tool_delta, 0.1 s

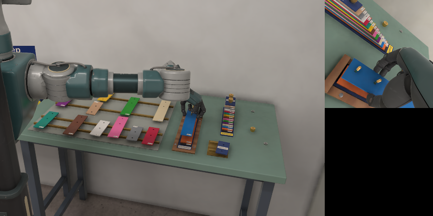R 157 714 1267, 2 100 4, 98 -1 -20, 42, tips 15 18 125, 24 75 126, 7 75 125, -10 41 62, -21 39 57. Base. Camera 768, 2 48 88, 100 -4 0

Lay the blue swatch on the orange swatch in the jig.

R499501509500500500485t500504500i500498499m500497499r500500500l501500500 B500500500
